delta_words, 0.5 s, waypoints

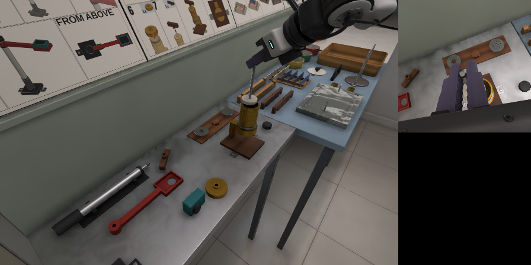R 134 213 536, -46 68 56, 77 0 64, 7. Camera 501, -1 63 77, 100 2 0

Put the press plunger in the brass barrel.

R right 7 down 18 away 7 tipaway 0 close 7
